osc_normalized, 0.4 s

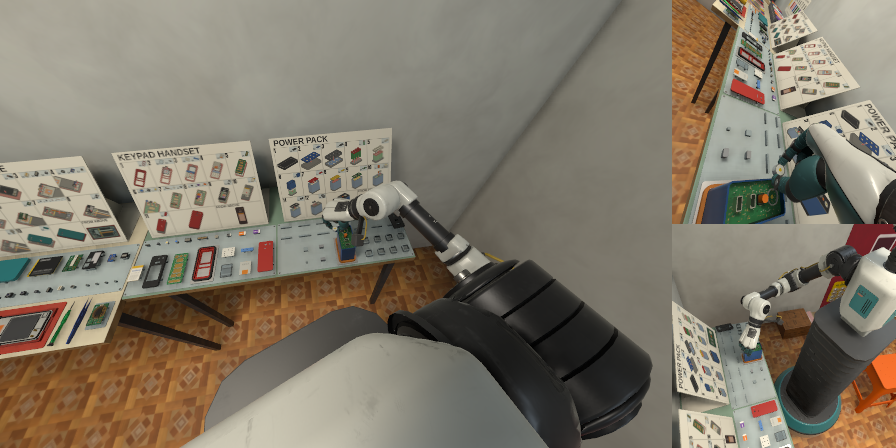R 411 -229 916, 15 -5 -99, 76 65 8, 5, tips 15 32 125, 15 60 126, 7 44 65, -10 42 58, -22 41 52. Base. Head -29 54. Camera 57 -40 1506, 50 -28 -82, -48 -88 0

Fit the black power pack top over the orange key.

[-0.050, -0.136, -0.052, -0.020, -0.054, 0.003, 1.00, 0.000, 0.000, 0.000, 0.000, 0.000, 0.000, 0.000, 0.000, 0.000, 0.000, 0.000, 0.000, 0.000, 0.000, 0.000, 0.000, 0.000, 0.000, 0.000, 0.000]
